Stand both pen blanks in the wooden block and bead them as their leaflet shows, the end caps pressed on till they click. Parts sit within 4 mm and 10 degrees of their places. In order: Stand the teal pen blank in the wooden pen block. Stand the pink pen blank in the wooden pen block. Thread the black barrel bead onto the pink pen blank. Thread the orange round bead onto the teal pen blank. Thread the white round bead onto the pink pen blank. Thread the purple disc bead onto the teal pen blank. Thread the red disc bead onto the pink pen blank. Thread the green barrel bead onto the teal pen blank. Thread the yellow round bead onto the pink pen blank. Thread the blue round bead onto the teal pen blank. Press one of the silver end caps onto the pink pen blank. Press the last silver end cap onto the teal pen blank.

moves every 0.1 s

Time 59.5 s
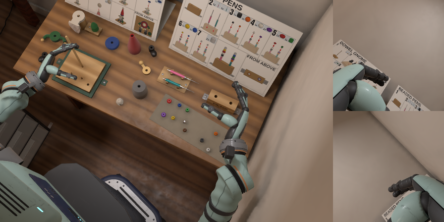C573 R538716327441497581580512559081t513490603i518589604m503590605e523771233 L435758369600501503503509400081t513510603i518411604m503411605e341770293

R500498499 L500498499
Rm500499500
Ri498500500m500484499
Ri496500500m500463488
Ri496500500m501452468
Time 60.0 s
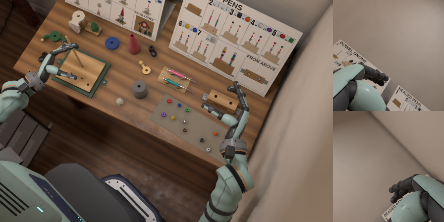C573 R538716327441497581580512559074t513490603i515589604m503563600e523771233 L435758369600501503503509400081t513510603i518411604m503411605e341770293

Ri497500500m502463463
Rm501483472
hold
Rm500498494
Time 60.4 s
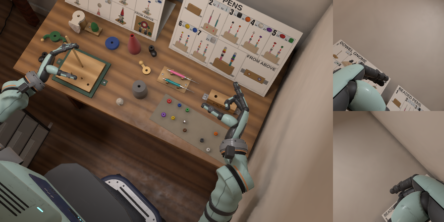C573 R538716327441497581580512559061t513490603i513589604m505537566e523771233 L435758369600501503503509400081t513510603i518411604m503411605e341770293

Rm500500496
B499503505
B498510519
B496518536
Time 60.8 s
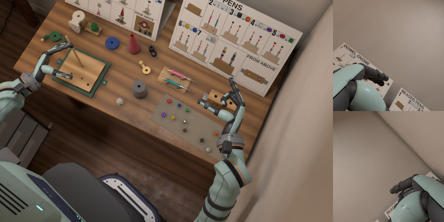C573 R533717331438497579578512562061t513489603i513589604m505537563e522771237 L429757370600501507507510401081t513510603i518411604m503411605e338770292

R494498502 L495500502 B494525550
B493530559
B492532563
B492531561
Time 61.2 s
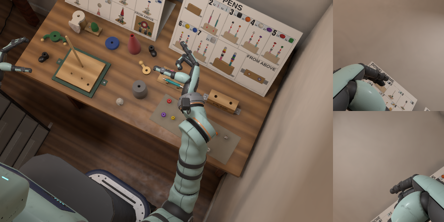C573 R503717356425498566566512575061t513489603i513589604m505537563e511771258 L394758375597501524524509403081t513510603i518411604m503411605e321769281

B494526552
B496519539
B497511522
hold
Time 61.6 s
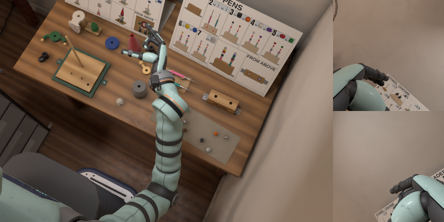C573 R485716366419498558558512581061t513489603i513589604m505537563e502771272 L375758373594500534534509406081t513510603i518411604m503411605e311770272

hold
hold
hold
hold
